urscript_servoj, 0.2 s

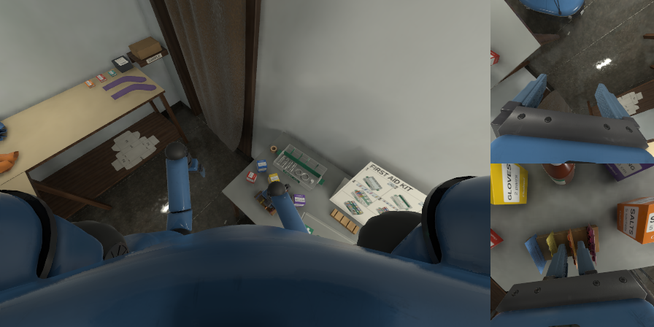R joints -17 -16 101 0 -85 -114, 315 -142 48, 0 0 -100, -75 -66 0, 22. L joints 5 0 112 0 -110 -5, 435 247 196, 4 1 -100, 0 100 1, 94. Torso joints 831. Base. Camera 95 -2 938, 47 -1 -88, -3 -100 0
servoj([-0.3040, -0.2835, 1.7630, 0.0000, -1.4827, -1.9934]) # right
rq_move(195) # right
servoj([0.0844, 0.0074, 1.9519, -0.0043, -1.9208, -0.0858]) # left
rq_move(0) # left
set_torso([0.831])
set_base([0.000, 0.000, 0.0000])

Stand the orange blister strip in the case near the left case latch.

servoj([-0.3044, -0.2831, 1.7566, -0.0001, -1.4746, -1.9929]) # right
set_base([0.000, 0.000, 0.0001])
